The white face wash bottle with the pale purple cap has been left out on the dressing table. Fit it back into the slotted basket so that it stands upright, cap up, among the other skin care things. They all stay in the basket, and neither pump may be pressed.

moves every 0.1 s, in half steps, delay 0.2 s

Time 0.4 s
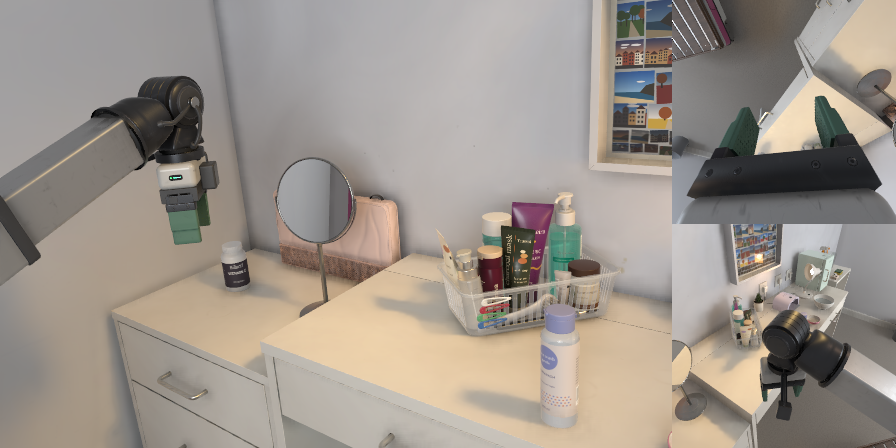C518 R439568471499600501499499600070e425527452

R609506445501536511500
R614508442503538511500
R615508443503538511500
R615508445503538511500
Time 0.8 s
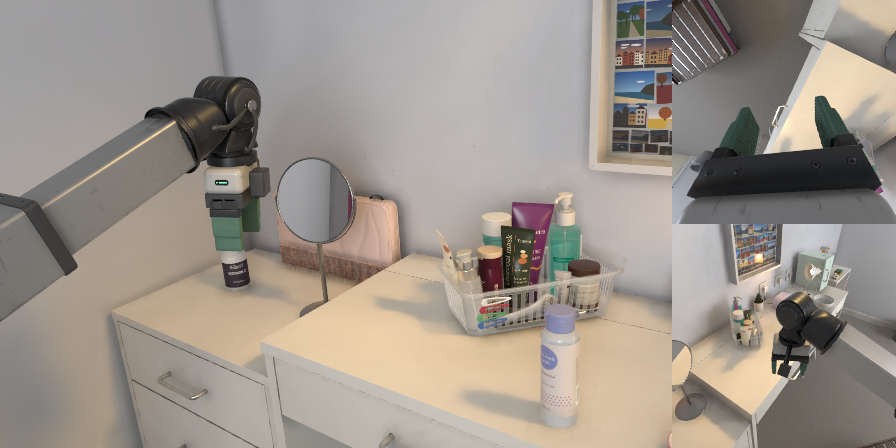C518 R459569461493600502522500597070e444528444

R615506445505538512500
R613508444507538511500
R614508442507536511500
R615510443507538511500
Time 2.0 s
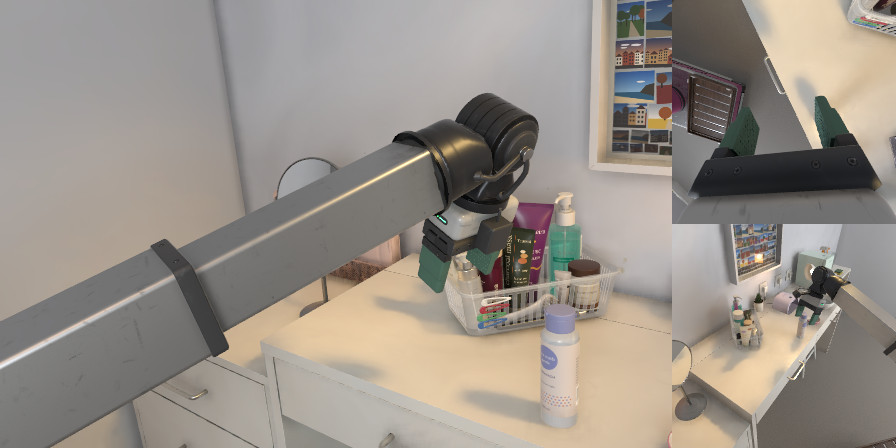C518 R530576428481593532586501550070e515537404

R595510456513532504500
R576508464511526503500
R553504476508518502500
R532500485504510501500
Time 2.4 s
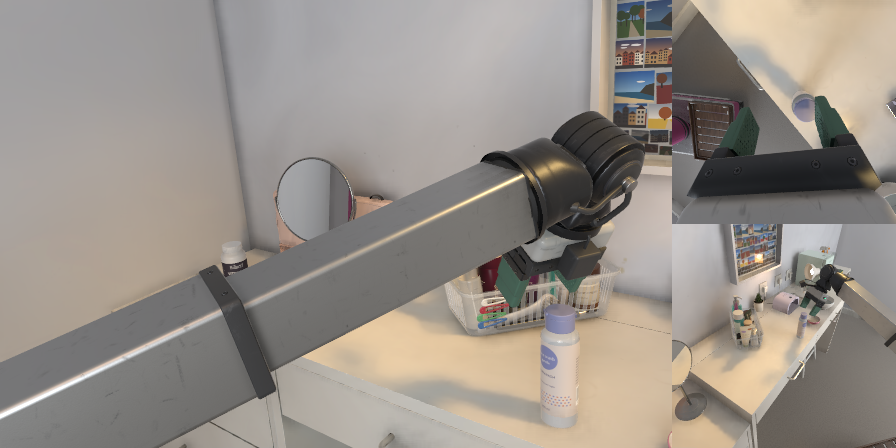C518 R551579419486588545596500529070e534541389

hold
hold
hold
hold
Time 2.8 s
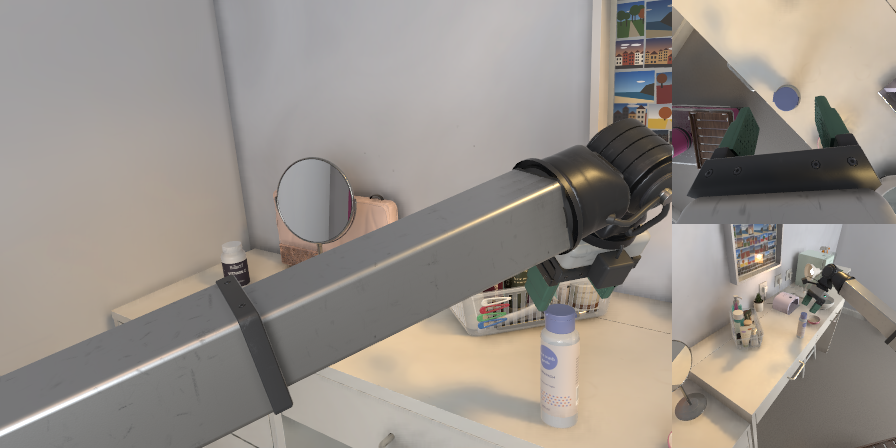C518 R557579416488587548597501523070e540543384

hold
R501498498
R501496498
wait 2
R500500500
R498512506
R499528510
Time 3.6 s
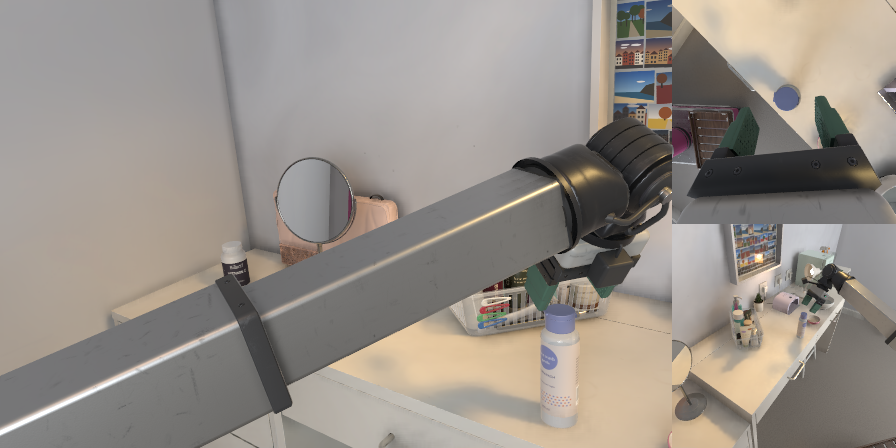C518 R557579416488587548597500523070e540542384

R500538515502500499500
R499542516
R497536516
R498528512
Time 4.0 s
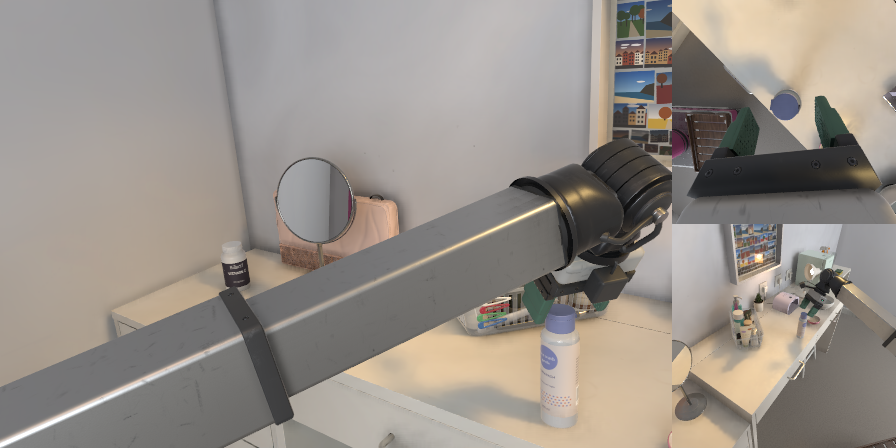C518 R557585419489586549597500523070e540547386

R501514504
hold
R501498498
R501498498500500500460
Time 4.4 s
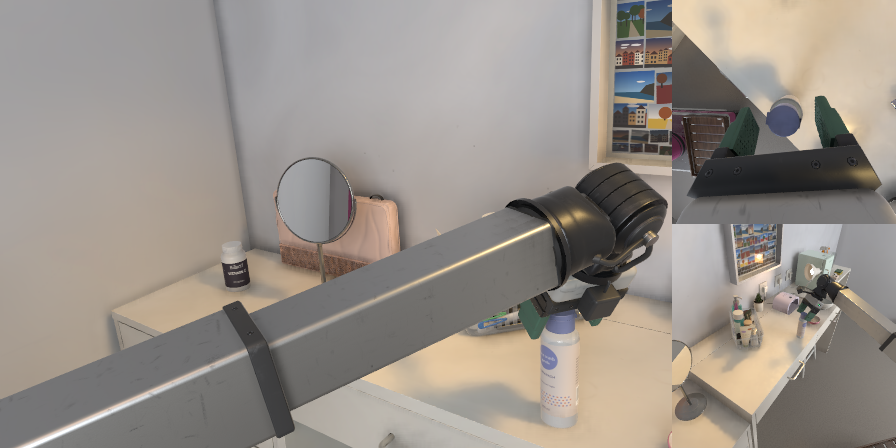C518 R556591421489586549597500523070e539553388

R501498498500500500460
R501498498500500500460
R501498498500500500460
R501498498500500500490
R501498498500500500490
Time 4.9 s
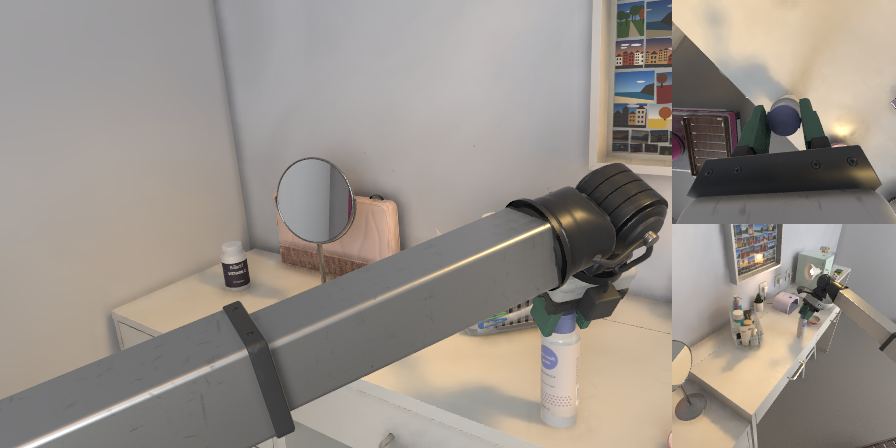C518 R556591421489586549597500523036e539553388

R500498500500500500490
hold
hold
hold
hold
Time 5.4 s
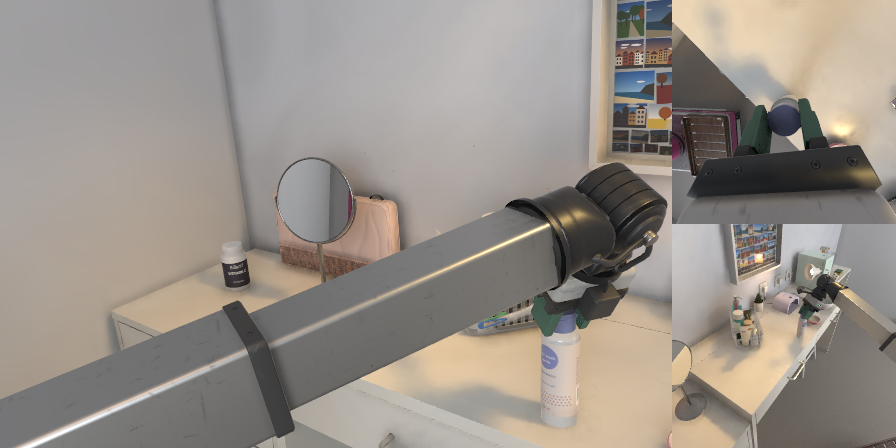C518 R556591421489587549597500523036e539553388

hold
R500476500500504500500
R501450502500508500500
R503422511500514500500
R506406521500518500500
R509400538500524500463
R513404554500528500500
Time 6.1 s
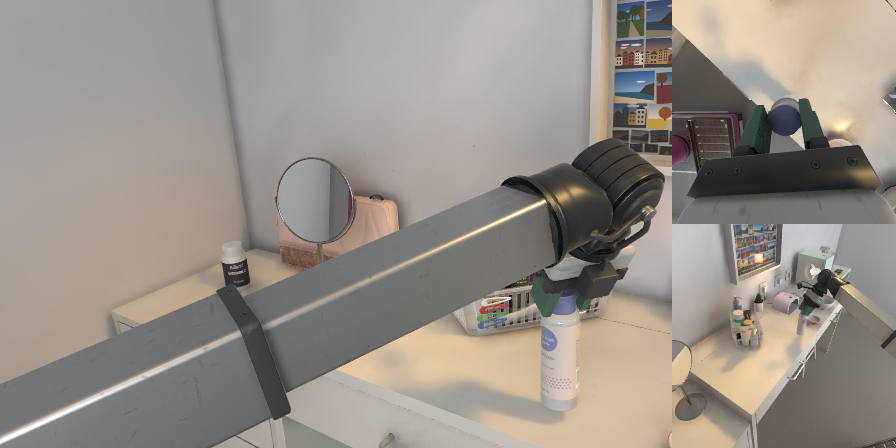C518 R557582422491587549598500518037e538546389

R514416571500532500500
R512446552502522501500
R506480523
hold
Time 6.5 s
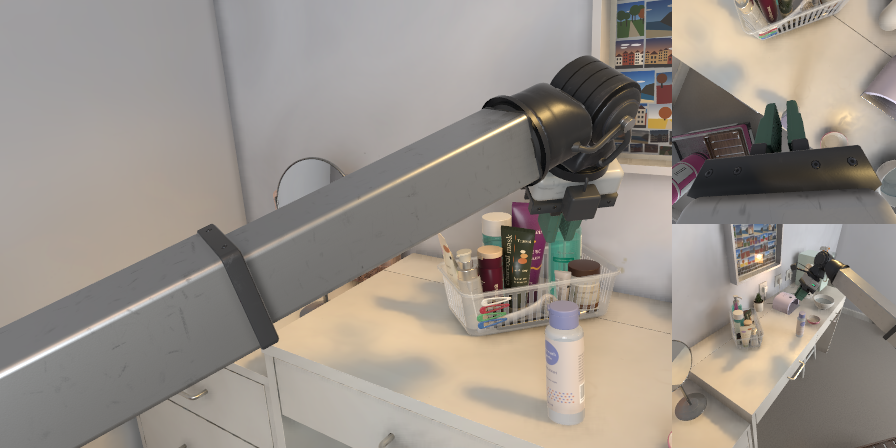C518 R559563433501587550600500498000e537528399

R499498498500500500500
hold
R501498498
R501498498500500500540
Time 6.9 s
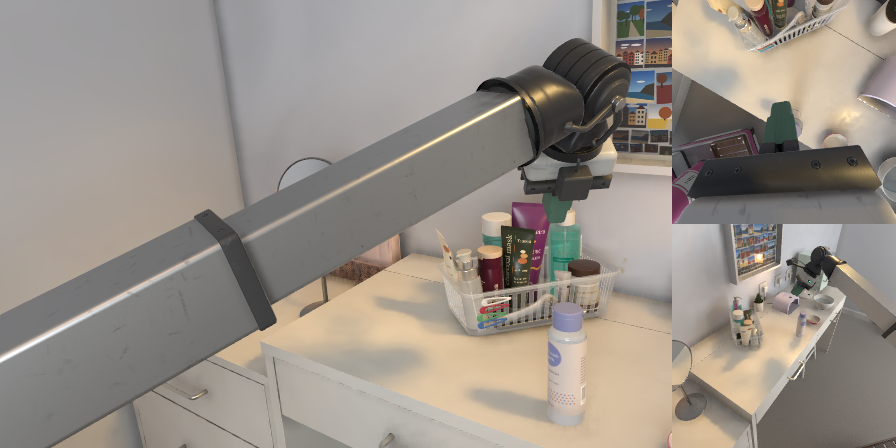C518 R560561436503586550600500495000e537526401

R501506490500500500540
R499520475500500500540
R497538455500500500539
R497550443
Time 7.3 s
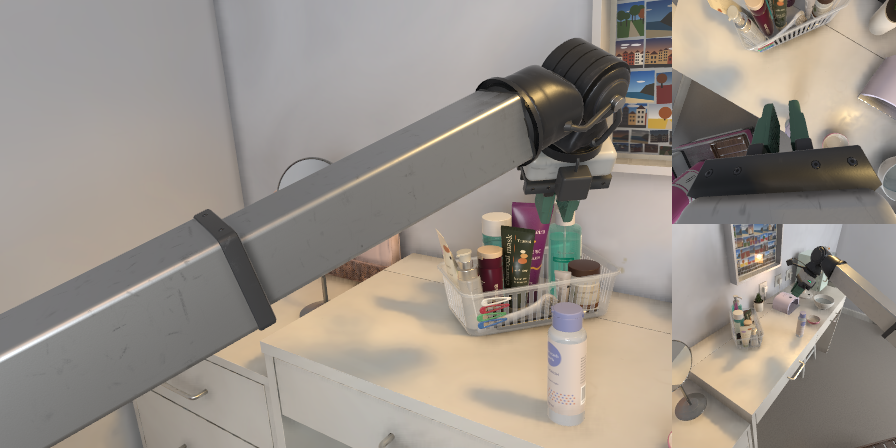C518 R560561435503587550600500494031e537526401

R496556436
R496554436
R496546444
R498536458
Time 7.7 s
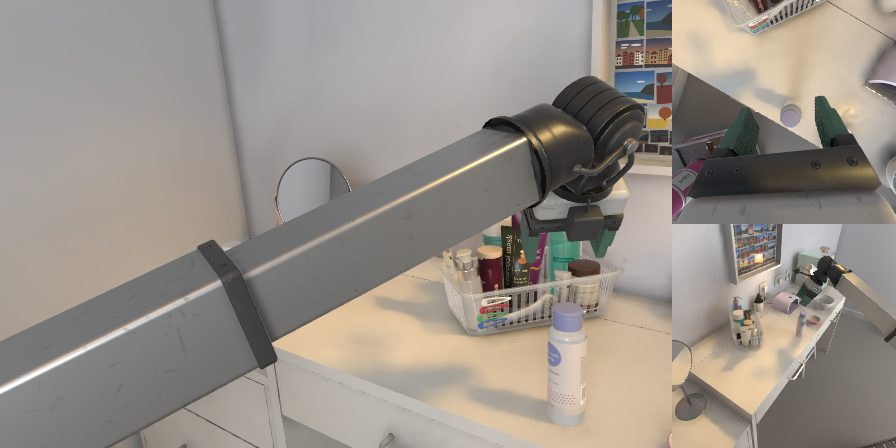C518 R559571425503587550600500494070e536535391

R499520475
hold
hold
hold
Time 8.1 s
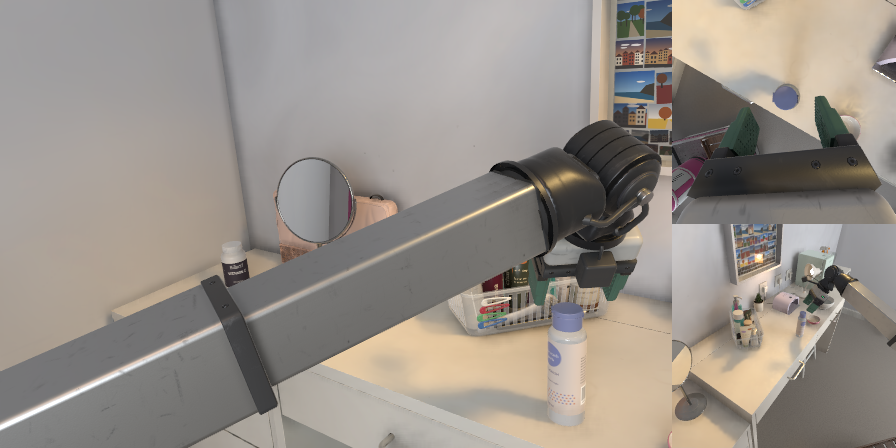C518 R558579416503587550600500494070e535543383

R501498498
hold
R501498496
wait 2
R502500501
R502512507
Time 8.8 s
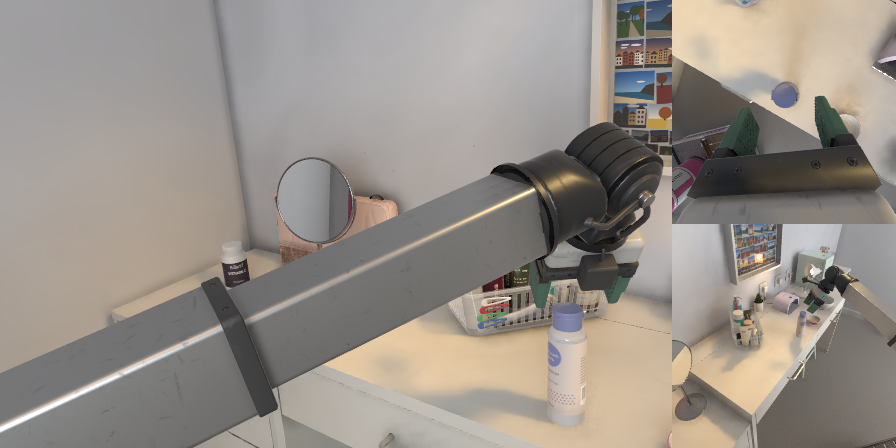C518 R559579416503587550600500494070e535543383

R502526513
R501536519
R502540520
R503536518
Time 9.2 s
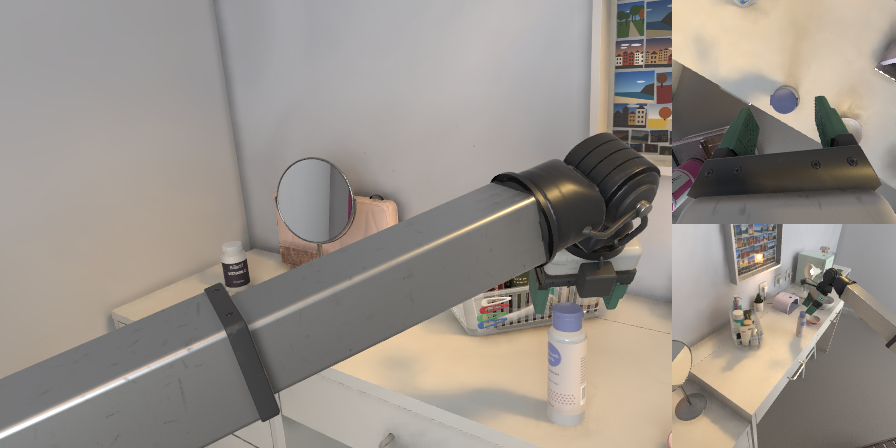C518 R559583418503587550600500494070e535545384

R502526513
R500514506
hold
hold
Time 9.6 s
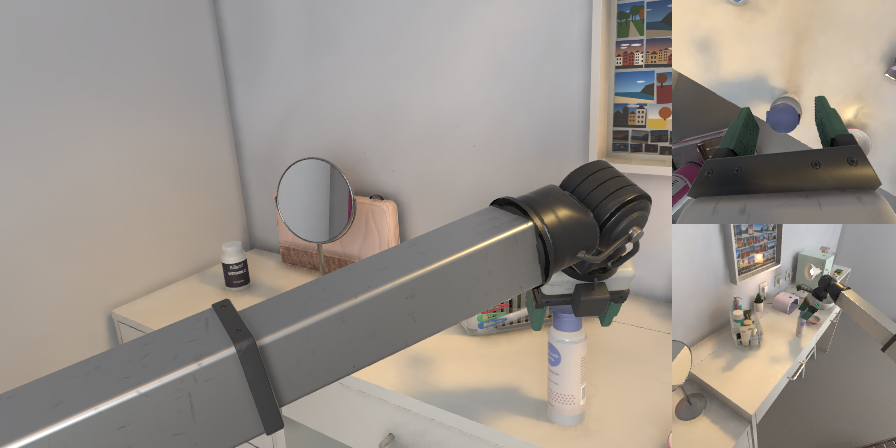C518 R559590421503587550600500494070e535552388

R501498498500500500460
R501498498500500500460
R501498498500500500460
R501498498500500500460
R501498498500500500464
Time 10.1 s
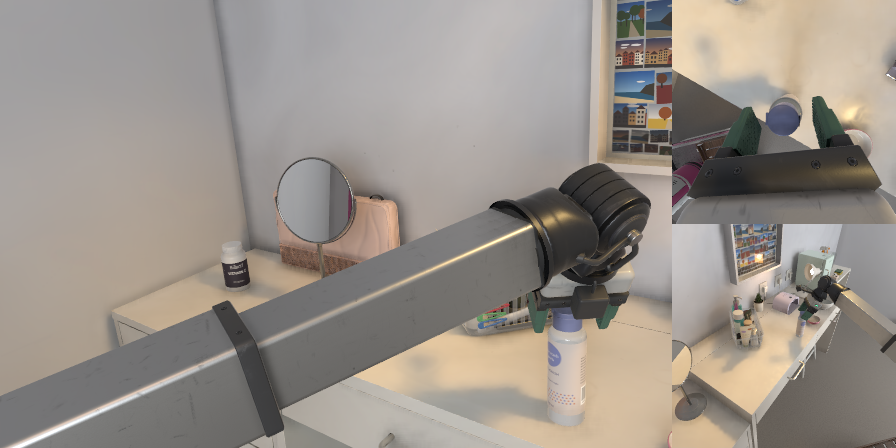C518 R559590421503587550600500494049e535553388

hold
hold
hold
R502476501500502500500
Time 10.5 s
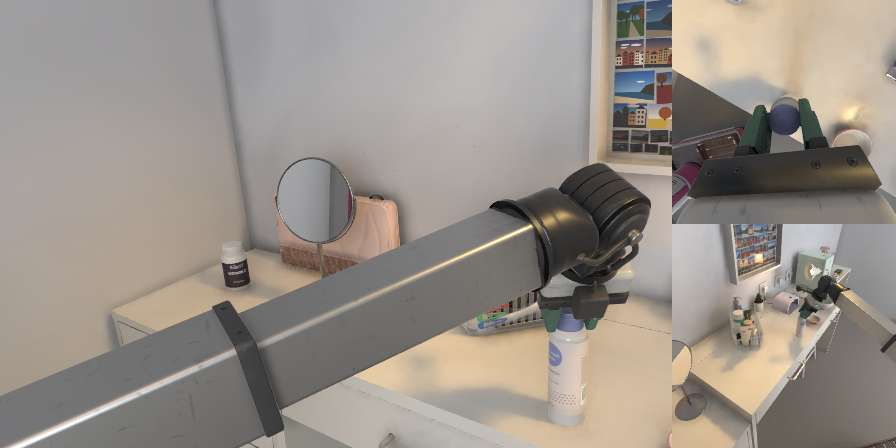C518 R559590421503587550600500494036e535553388

R501452502500504500500
R503426511500508500500
R504410520500512500500
R506402535500516500500
R508404550500520500500
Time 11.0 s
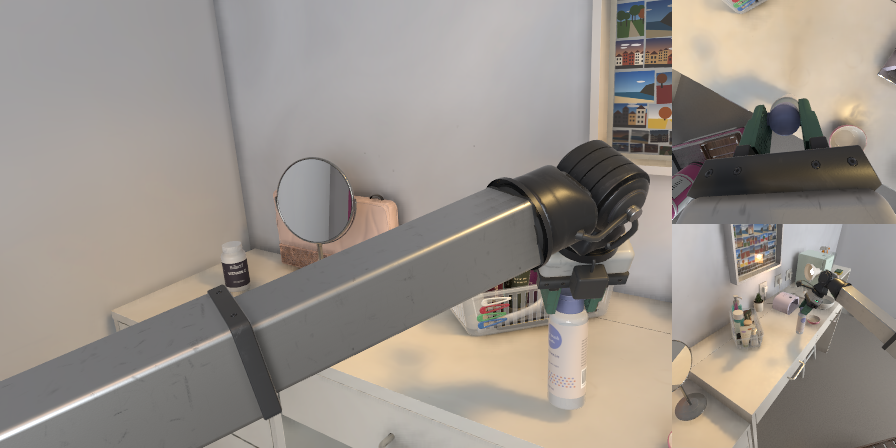C518 R560583422504587550600500492035e535546389

R511412568502520499500
R514422577502522499500
R513436588500522500500
R514444592500524500500
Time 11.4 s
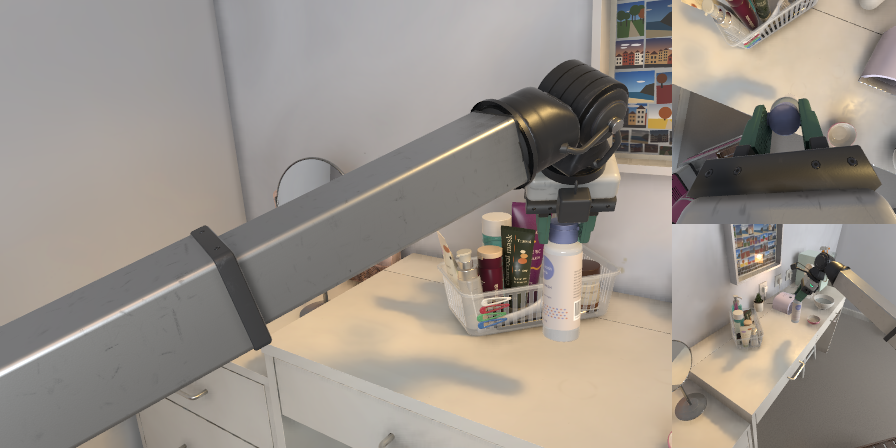C518 R561564432511587549598500479036e534528399

R515452596500524500500
R515458596500524500500
R515464603500526500500
R515468601502526499500
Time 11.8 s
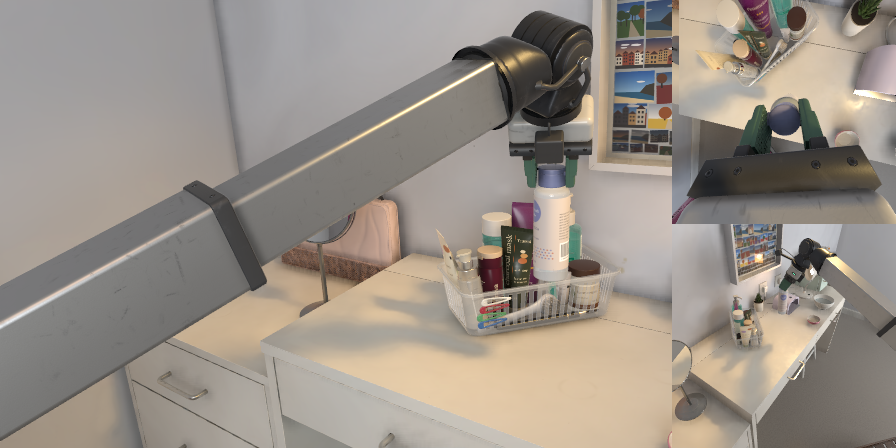C518 R564552451519587546593500463036e534518418

R515476596502526499500
R512482583500524500500
R510490564500518500500
R506494544500512500500
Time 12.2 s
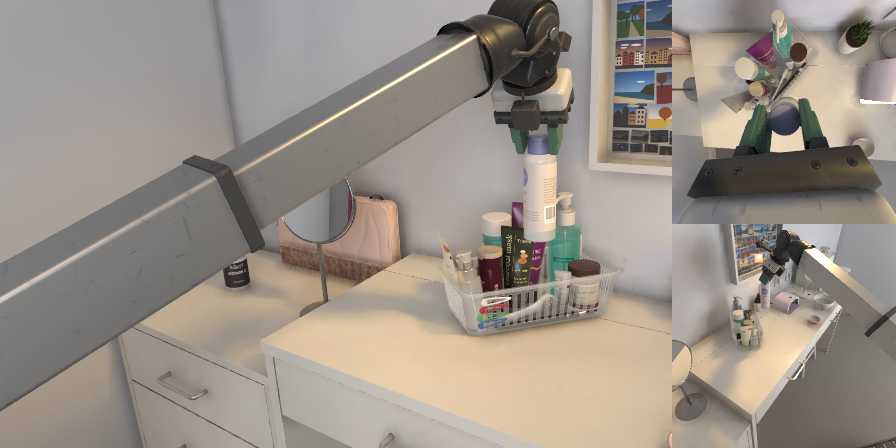C518 R567547472527586542584500446036e534512439

R504496520
hold
hold
hold
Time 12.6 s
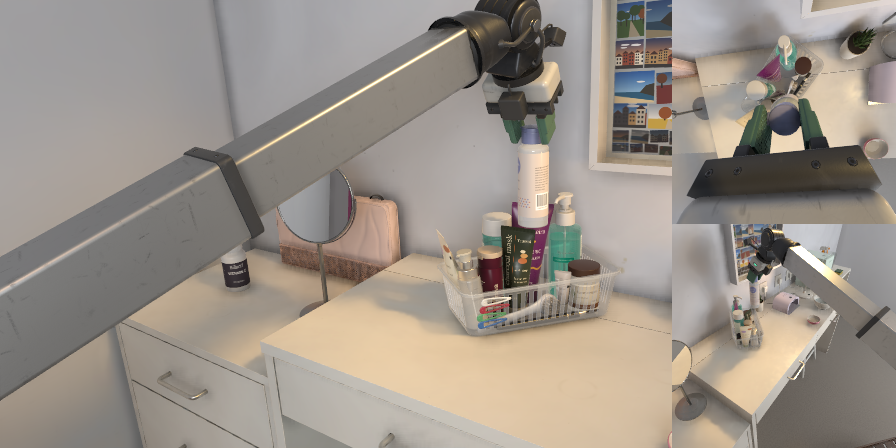C518 R568546483531587539579500438036e534511450

R507498519
R515500540
R521512561500502500500
R523528561
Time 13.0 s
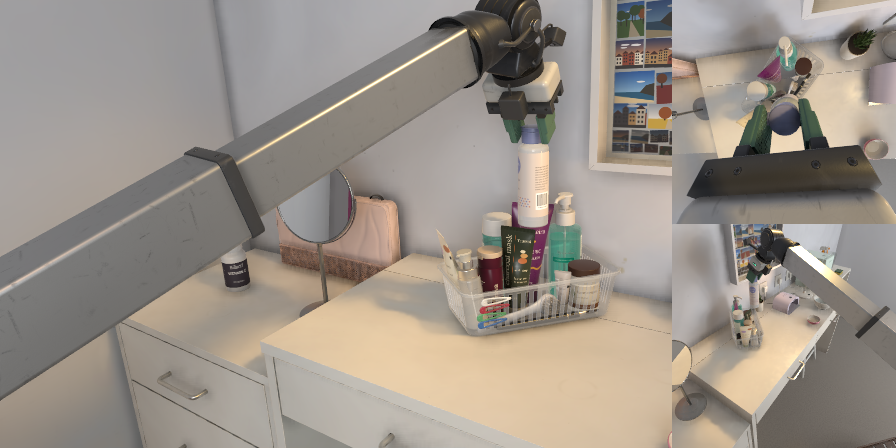C518 R569546484531587539579500438035e535511451

R516552544
R507572517
R502582501502500499500
R501586498
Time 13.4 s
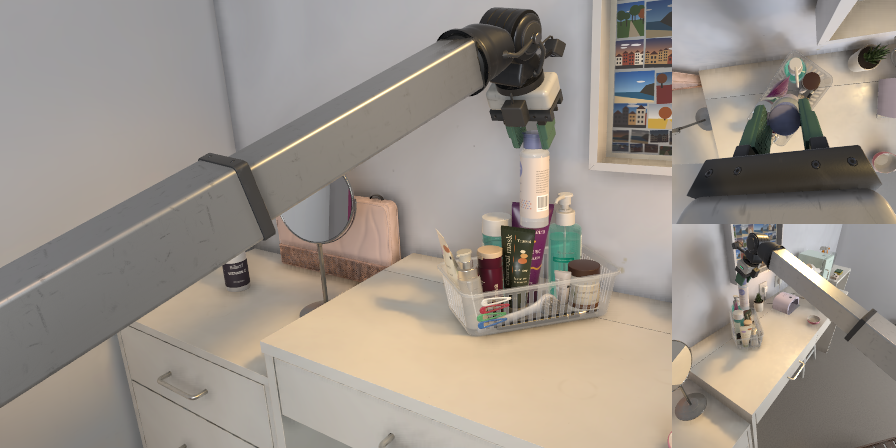C518 R573552496531587539578500438035e539517463

R499582498
R499580498
R501562498
R501544498
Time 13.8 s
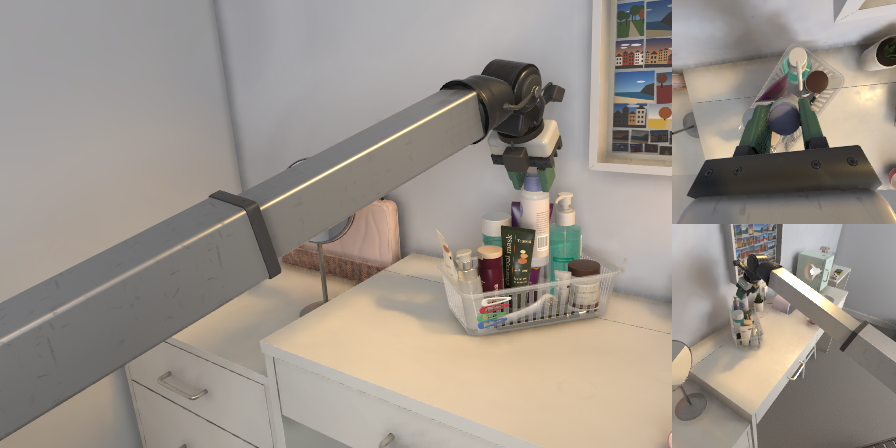C518 R573570496531586539578500438035e539534463

R499520498
hold
hold
hold
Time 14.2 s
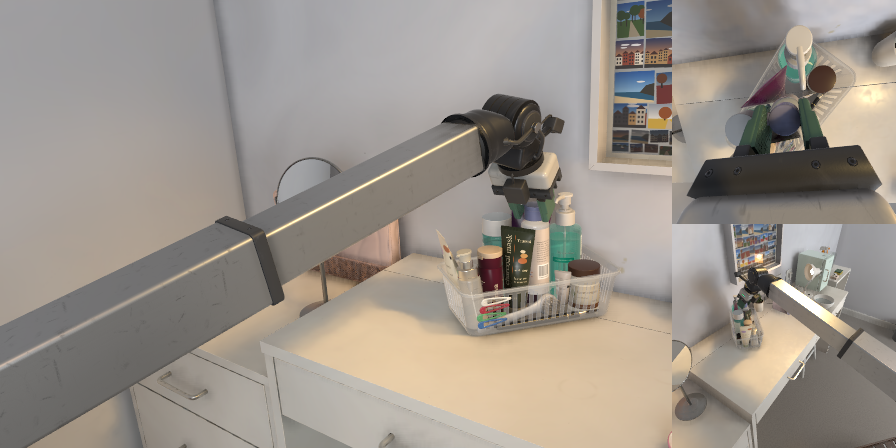C518 R573581496532586539578500438036e538544463

hold
hold
hold
R500494500
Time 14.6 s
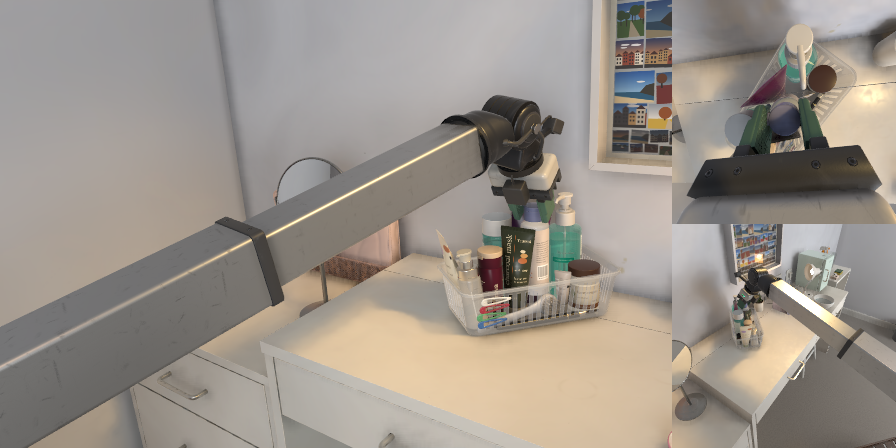C518 R573581496532586539578500438036e538544463

hold
hold
hold
R501500498
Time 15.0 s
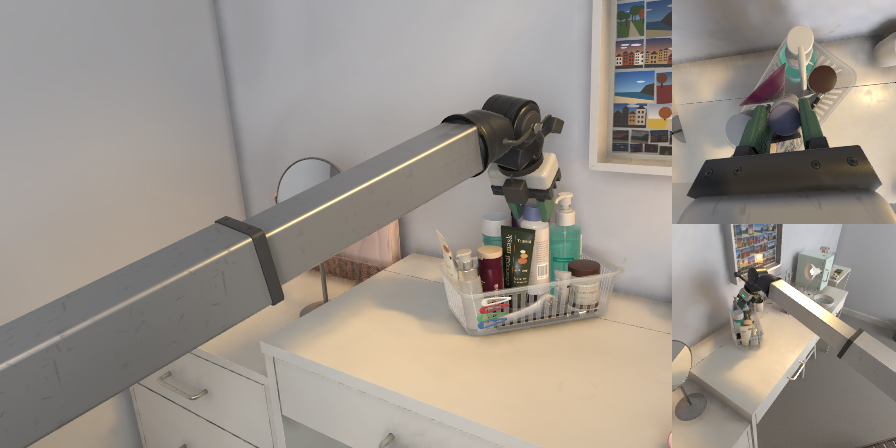C518 R573581496532586539578500438036e538543463

R502504499502500501500
R502508499
R501508498
R499508498
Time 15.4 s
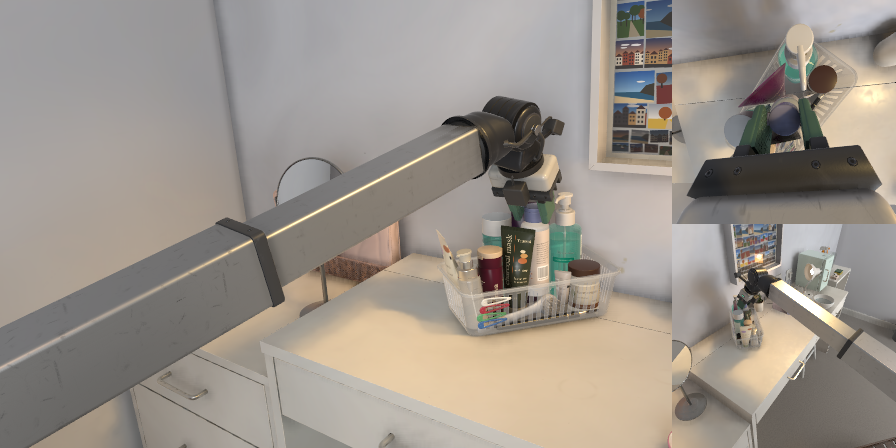C518 R573582496531586539578500438036e538544463

R499508498
R501510498
R501510498
R501508498
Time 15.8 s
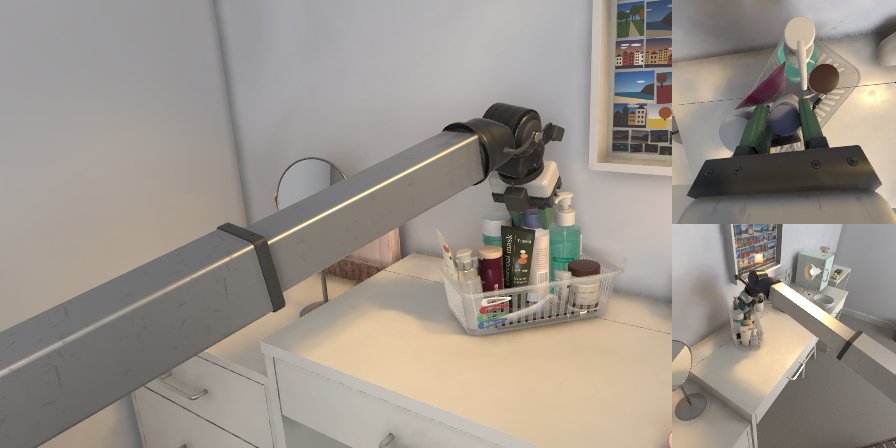C518 R573584496531586539578500438036e538546463

R501508496
R501508496
R499508496
R499508498
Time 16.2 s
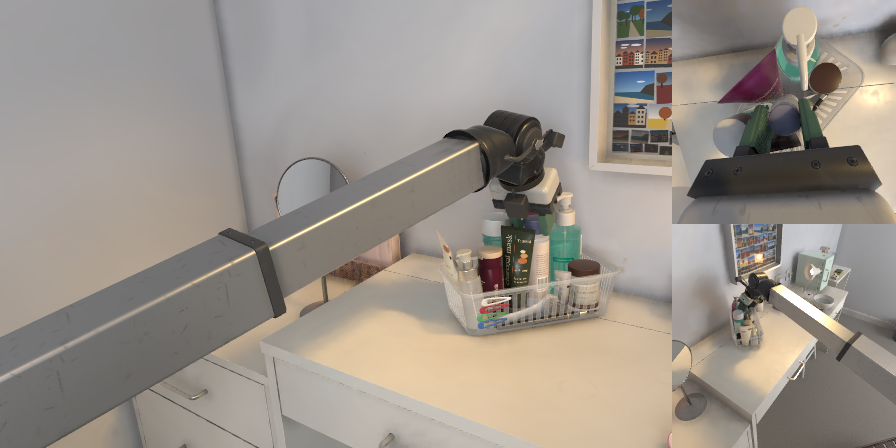C518 R573587496531586540578501438035e539549462

R501508498500500500500
R501506498
R501504498
R501502498500500500500
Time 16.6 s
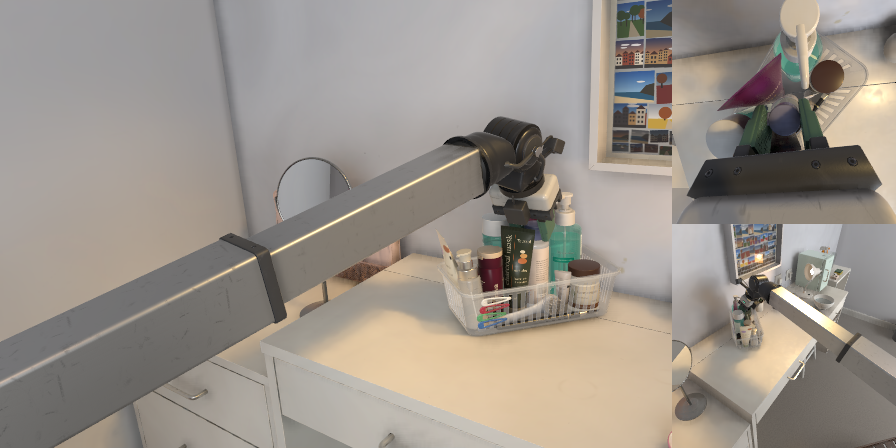C518 R573589496531586540578501438035e538551462

R501502498
hold
hold
R501496498
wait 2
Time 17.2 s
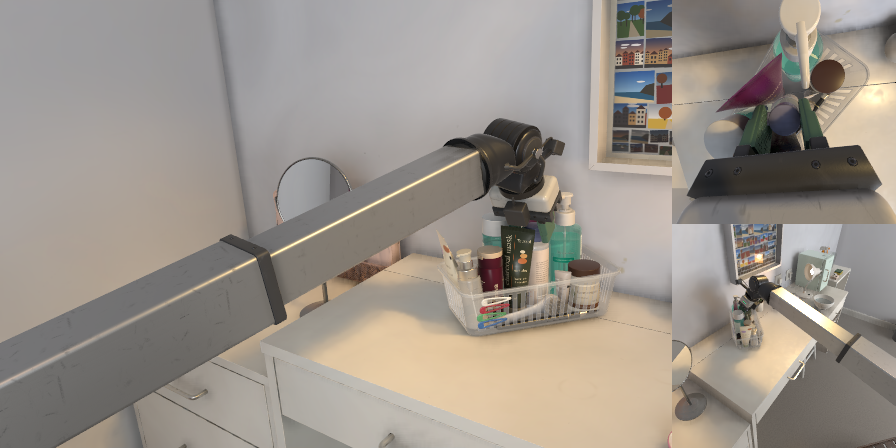C518 R573589496531586540578501438035e538552462

hold
hold
hold
R501498498500500500510
R501498498500500500506
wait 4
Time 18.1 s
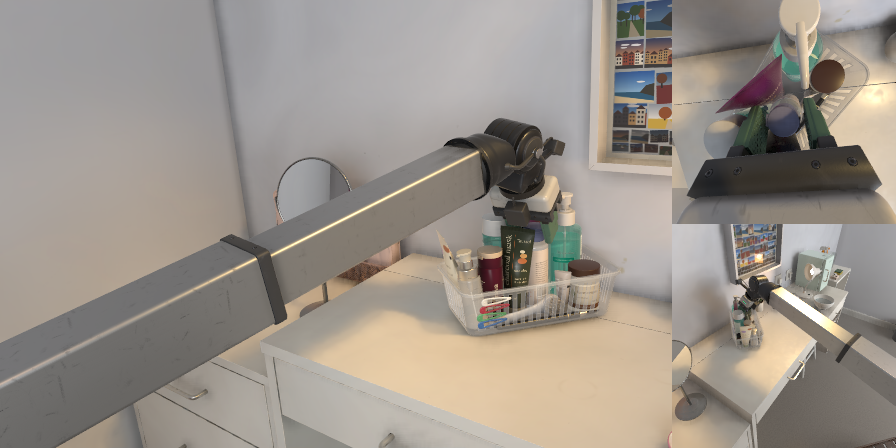C518 R573590496531586540578501438044e539552462

R497490495
R493474489
R485454479
R478434468
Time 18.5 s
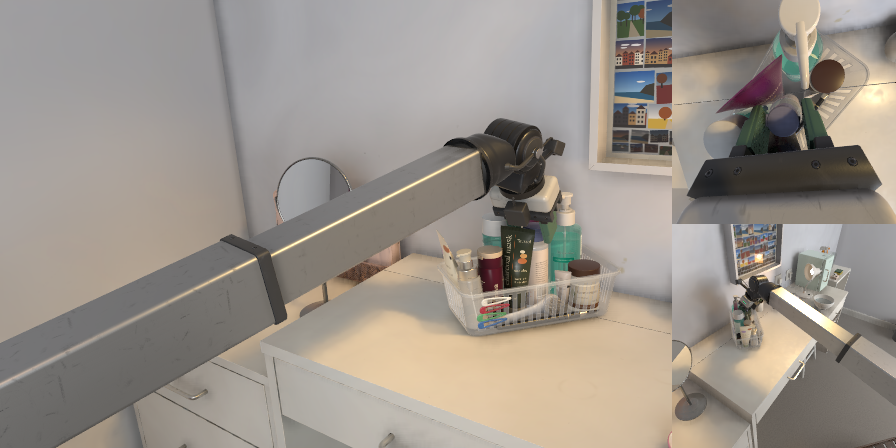C518 R573589496531587540578501438041e538551462

R472418462
R469408459
R469406457500500500540
R472418460500500500540
